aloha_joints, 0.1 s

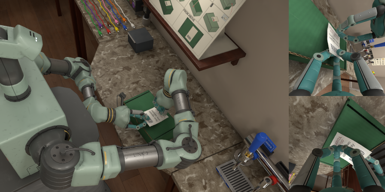R joints 75 22 -78 88 -133 105 30, 530 -45 104, -1 18 -98, -100 -2 0, 0, tips 0 -7 146, 6 4 147, -7 4 146. L joints 48 19 -95 128 14 -109 -66, 446 -46 94, 86 -34 -37, 35 -14 93, 0, tips 0 7 147, 5 -5 146, -6 -4 146. Torso joints 395. Base. Camera 18 -571 1075, 39 50 -77, 84 -54 7
[0.831, 0.329, -1.667, 2.236, 0.237, -1.902, -1.151, 0.00, 0.000, 0.007, 0.147, 0.005, -0.005, 0.146, -0.006, -0.004, 0.146, 1.313, 0.376, -1.354, 1.539, -2.318, 1.840, 0.526, 0.00, 0.000, -0.007, 0.146, 0.006, 0.004, 0.147, -0.007, 0.004, 0.146, 0.395, 0.000, 0.000, 0.000]

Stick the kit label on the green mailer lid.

[0.827, 0.330, -1.672, 2.232, 0.229, -1.898, -1.149, 0.00, 0.000, -0.005, 0.141, -0.007, 0.004, 0.138, 0.006, 0.004, 0.138, 1.287, 0.372, -1.360, 1.531, -2.330, 1.816, 0.531, 0.00, 0.000, -0.004, 0.144, 0.001, 0.002, 0.144, -0.002, 0.002, 0.144, 0.395, 0.000, 0.000, 0.000]
